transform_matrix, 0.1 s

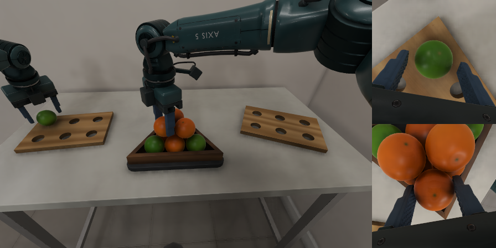R 481 29 101, -1 0 -100, -87 -49 0, 52. L 625 438 56, 19 18 -97, 71 -71 1, 71. Base. Head -4 38. Camera 116 -5 384, 79 -5 -61, -6 -100 0
right matrix: 0.493 -0.870 -0.005 0.481 -0.870 -0.493 0.003 0.029 -0.005 0.003 -1.000 0.101; gripper: 0.052
left matrix: 0.680 0.709 0.186 0.625 0.686 -0.705 0.177 0.438 0.257 0.007 -0.966 0.056; gripper: 0.071
base: 0.000 0.000 0.000
head: -0.062 0.658

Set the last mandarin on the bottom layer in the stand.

right matrix: 0.494 -0.870 -0.004 0.481 -0.870 -0.494 0.004 0.029 -0.005 0.002 -1.000 0.095; gripper: 0.047
left matrix: 0.680 0.709 0.187 0.627 0.686 -0.705 0.178 0.441 0.258 0.007 -0.966 0.044
head: -0.060 0.657
